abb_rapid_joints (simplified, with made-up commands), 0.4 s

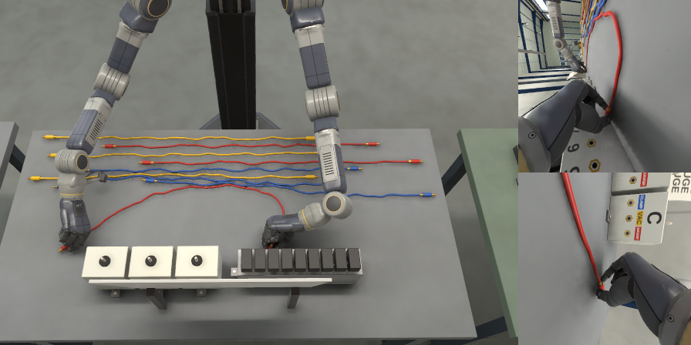R joints 52 40 -46 61 44 -33 -78, 661 -449 13, 50 -54 -68, 76 65 4, 7, tips 14 31 125, 16 62 125, 6 43 74, -10 40 66, -22 39 60. L joints 13 57 -19 23 77 -76 -154, 679 117 12, 63 -38 -68, 48 88 -5, 1, tips 14 -36 123, 16 -59 125, 7 -45 63, -10 -42 56, -22 -42 51. Torso joints 607. Base. Camera 1076 81 1202, -47 1 -88, 1 100 0
T_ROB_R: MoveAbsJ [51.7,40.1,-46.2,60.7,44.0,-33.2,-78.0], v10, fine, tool0;
T_ROB_R: g_MoveTo 7.2;
T_ROB_R: Set_thumb [14.1,30.6,124.6];
T_ROB_R: Set_index [15.8,62.3,125.5];
T_ROB_R: Set_middle [6.3,43.4,74.0];
T_ROB_R: Set_ring [-9.7,40.1,66.4];
T_ROB_R: Set_little [-21.6,39.2,59.5];
T_ROB_L: MoveAbsJ [12.9,56.8,-19.2,23.3,77.0,-76.5,-153.9], v10, fine, tool0;
T_ROB_L: g_MoveTo 1.3;
T_ROB_L: Set_thumb [13.9,-35.6,123.3];
T_ROB_L: Set_index [15.8,-59.0,124.7];
T_ROB_L: Set_middle [6.6,-44.8,62.6];
T_ROB_L: Set_ring [-10.1,-42.2,56.0];
T_ROB_L: Set_little [-22.1,-42.3,50.9];
Set_torso [606.9];
Set_base [0.0,0.0,0.0];

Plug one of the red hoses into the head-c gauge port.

T_ROB_R: MoveAbsJ [51.4,40.0,-46.2,59.5,44.6,-32.4,-78.7], v20, fine, tool0;
T_ROB_R: g_MoveTo 6.3;
T_ROB_R: Set_thumb [15.9,33.6,124.4];
T_ROB_R: Set_index [15.5,60.8,125.4];
T_ROB_R: Set_middle [6.2,43.4,74.2];
T_ROB_R: Set_ring [-9.7,40.2,66.5];
T_ROB_R: Set_little [-21.4,39.4,59.5];
T_ROB_L: MoveAbsJ [12.5,57.2,-19.3,21.9,76.9,-76.2,-154.4], v20, fine, tool0;
T_ROB_L: g_MoveTo 0.0;
T_ROB_L: Set_thumb [15.5,-40.6,121.7];
T_ROB_L: Set_index [16.6,-52.6,122.5];
T_ROB_L: Set_middle [6.6,-45.0,63.1];
T_ROB_L: Set_ring [-10.5,-41.7,56.7];
T_ROB_L: Set_little [-21.7,-42.3,50.8];
Set_base [-0.2,0.1,0.0];
